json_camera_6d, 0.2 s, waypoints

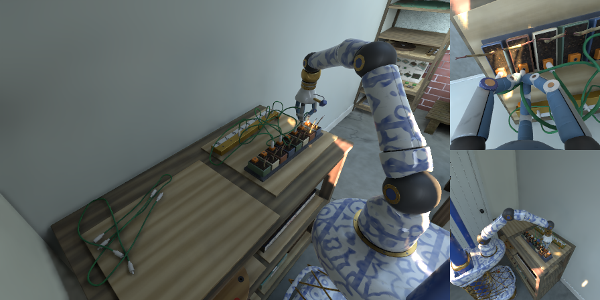R 348 -144 1094, 3 78 63, -100 3 1, 1, tips 0 -14 146, 6 0 146, -4 4 147. Base. Camera 1537, -3 -78 -63
{"arm": {"position": [0.348, -0.144, 1.094], "rotation": [0.015, 0.629, -0.777, -0.999, 0.031, 0.006], "gripper": 0.001, "thumb": [0.000, -0.014, 0.146], "index": [0.006, 0.000, 0.146], "middle": [-0.004, 0.004, 0.147]}, "base": [0.000, 0.000, 0.000]}

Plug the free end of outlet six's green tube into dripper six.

{"arm": {"position": [0.349, -0.152, 1.088], "rotation": [0.015, 0.629, -0.778, -0.999, 0.033, 0.008], "gripper": 0.000, "thumb": [0.000, -0.005, 0.142], "index": [-0.008, -0.005, 0.139], "middle": [0.008, -0.005, 0.138]}, "base": [0.000, 0.000, 0.000]}
